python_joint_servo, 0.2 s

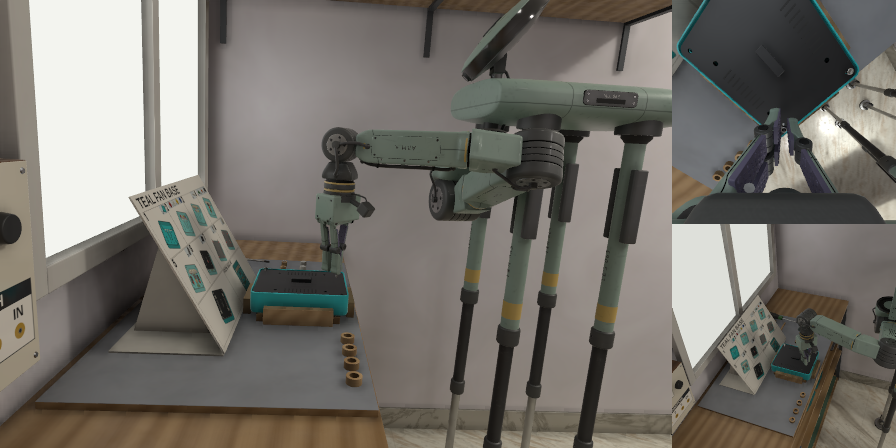R joints -101 109 80 120 68 88 -157, 547 244 887, 1 -1 -100, -69 -72 0, 7. Torso joints 586. Base. Camera 600 1152 1144, -5 -98 -19, -100 4 6
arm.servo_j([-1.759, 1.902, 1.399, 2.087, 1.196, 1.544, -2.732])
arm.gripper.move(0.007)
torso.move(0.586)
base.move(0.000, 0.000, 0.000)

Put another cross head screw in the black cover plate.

arm.servo_j([-1.803, 1.914, 1.442, 2.075, 1.215, 1.511, -2.916])
arm.gripper.move(0.000)
torso.move(0.585)
